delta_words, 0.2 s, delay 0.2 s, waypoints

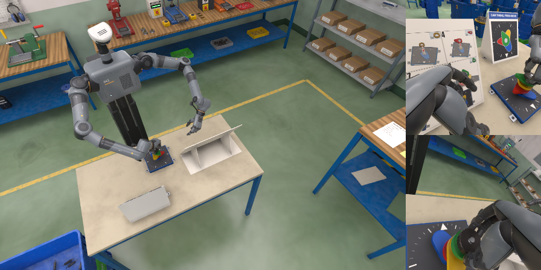R -379 1291 936, 0 100 1, 33 -1 95, 37, tips 12 19 123, 26 74 125, 6 71 124, -14 43 56. L -148 1244 1069, -67 74 -5, -20 -12 97, 43, tips 17 -6 123, 27 -87 125, 6 -43 75, -13 -40 67. Base. Camera 1415, -3 77 63, 100 4 0

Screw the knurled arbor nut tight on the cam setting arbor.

R left 2 cw 10 close 18t514535490i498479495m500486495r500500500 L tipaway 0 close 1t501501500i501499500m500500499r500500500 B500500500
